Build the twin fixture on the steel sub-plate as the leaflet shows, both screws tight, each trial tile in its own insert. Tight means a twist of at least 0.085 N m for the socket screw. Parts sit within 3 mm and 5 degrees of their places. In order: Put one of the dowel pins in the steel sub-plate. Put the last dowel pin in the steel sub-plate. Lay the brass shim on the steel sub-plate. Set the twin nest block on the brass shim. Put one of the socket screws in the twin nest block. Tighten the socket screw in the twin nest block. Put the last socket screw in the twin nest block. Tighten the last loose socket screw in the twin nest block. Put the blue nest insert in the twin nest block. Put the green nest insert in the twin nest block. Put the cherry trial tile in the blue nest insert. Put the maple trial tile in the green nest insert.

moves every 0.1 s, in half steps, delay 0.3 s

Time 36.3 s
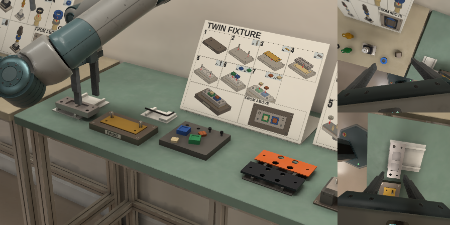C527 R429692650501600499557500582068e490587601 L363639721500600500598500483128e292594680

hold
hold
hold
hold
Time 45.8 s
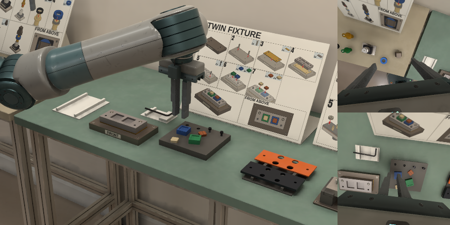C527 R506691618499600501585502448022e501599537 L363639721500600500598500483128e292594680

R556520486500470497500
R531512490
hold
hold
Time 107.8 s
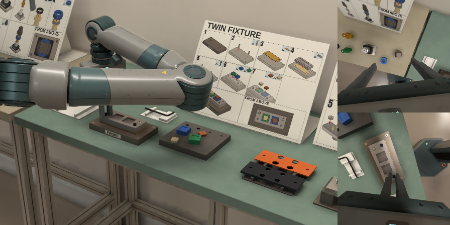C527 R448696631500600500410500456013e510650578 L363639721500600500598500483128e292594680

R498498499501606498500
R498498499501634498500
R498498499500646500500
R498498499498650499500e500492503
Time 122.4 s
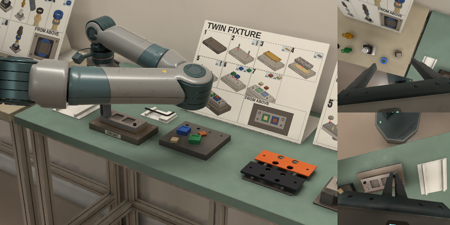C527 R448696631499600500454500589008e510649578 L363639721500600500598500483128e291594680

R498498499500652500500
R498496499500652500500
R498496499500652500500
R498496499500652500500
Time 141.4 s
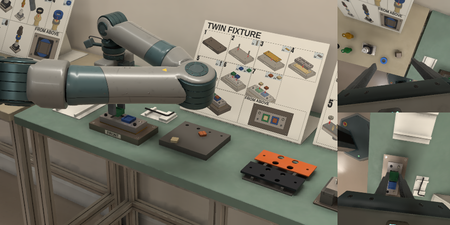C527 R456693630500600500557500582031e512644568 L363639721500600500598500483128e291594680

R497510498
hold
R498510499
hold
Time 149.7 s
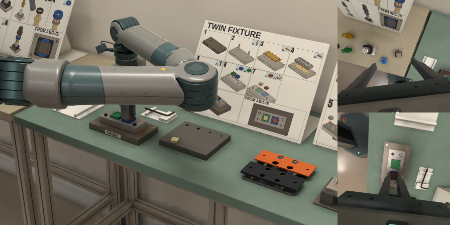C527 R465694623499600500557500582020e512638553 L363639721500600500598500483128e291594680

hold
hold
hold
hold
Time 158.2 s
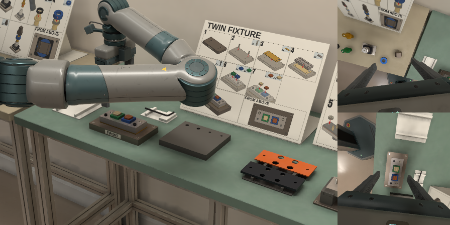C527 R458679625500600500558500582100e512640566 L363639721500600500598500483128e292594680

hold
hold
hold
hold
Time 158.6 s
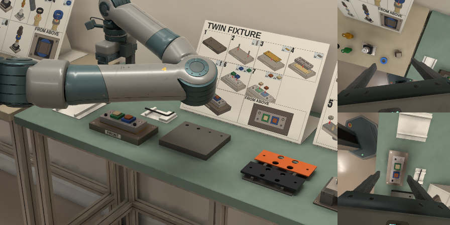C527 R459677623500600500557500582100e512639564 L363639721500600500598500483128e292594680

hold
hold
hold
hold
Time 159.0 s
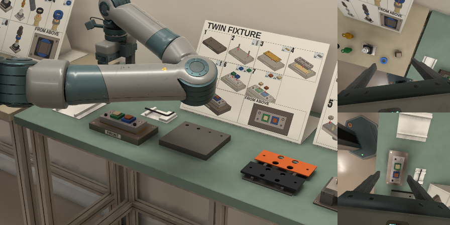C527 R459677623500600500557500582100e512639564 L363639721500600500598500483128e292594680

hold
hold
hold
hold
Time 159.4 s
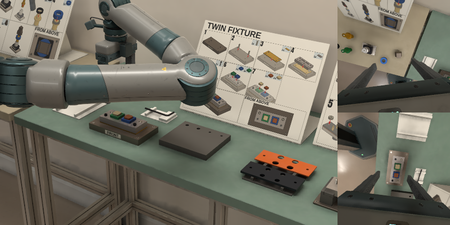C527 R459677623500600500557500582100e512639564 L363639721500600500598500483128e292594680

done
